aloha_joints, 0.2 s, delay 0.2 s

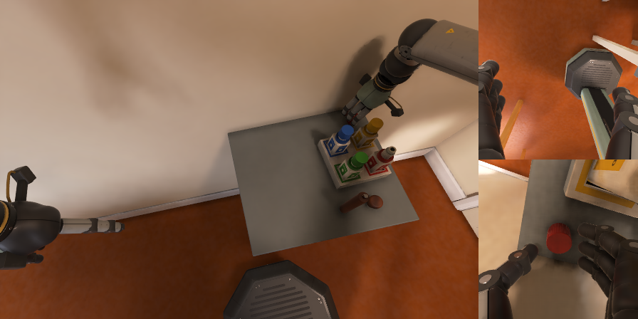R joints 97 37 -123 59 -62 20 5, 665 -389 50, 7 3 -100, -36 93 0, 47, tips 0 -33 145, 23 31 147, 0 32 147, -23 31 147. L joints -10 132 15 123 -65 34 -130, 411 380 278, 0 0 -100, 0 -100 0, 126, tips 0 76 145, 23 -74 147, 0 -74 147, -23 -74 147. Torso joints 692. Base. Camera 295 65 707, 41 -4 -91, -22 -97 -6
[-0.172, 2.299, 0.255, 2.153, -1.141, 0.592, -2.265, 1.00, 0.000, 0.076, 0.145, 0.023, -0.074, 0.147, 0.000, -0.074, 0.147, -0.023, -0.074, 0.147, 1.699, 0.640, -2.155, 1.025, -1.088, 0.342, 0.081, 0.37, 0.000, -0.033, 0.145, 0.023, 0.031, 0.147, 0.000, 0.032, 0.147, -0.023, 0.031, 0.147, 0.692, 0.000, 0.000, 0.000]

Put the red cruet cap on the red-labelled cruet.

[-0.170, 2.298, 0.254, 2.154, -1.142, 0.592, -2.265, 1.00, 0.000, 0.076, 0.145, 0.023, -0.074, 0.147, 0.000, -0.074, 0.147, -0.023, -0.074, 0.147, 1.655, 0.622, -2.155, 0.986, -1.060, 0.344, 0.076, 0.19, 0.000, -0.023, 0.145, 0.023, 0.022, 0.147, 0.000, 0.023, 0.147, -0.023, 0.022, 0.147, 0.692, 0.000, 0.000, 0.000]
